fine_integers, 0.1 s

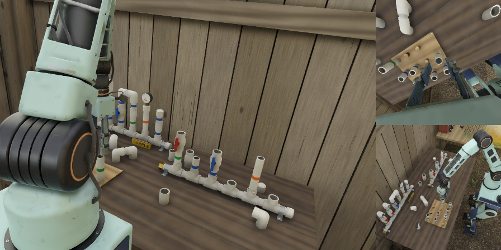R 380 252 150, -2 -1 -100, -25 -97 2, 46. Base. Camera -177 -302 564, 85 36 -37, 43 -89 12
37952,25176,15005,31028,-3873,-233,4635,0,0,0

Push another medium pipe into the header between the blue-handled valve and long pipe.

38059,25188,14496,31074,-3883,-230,4635,-1,5,1
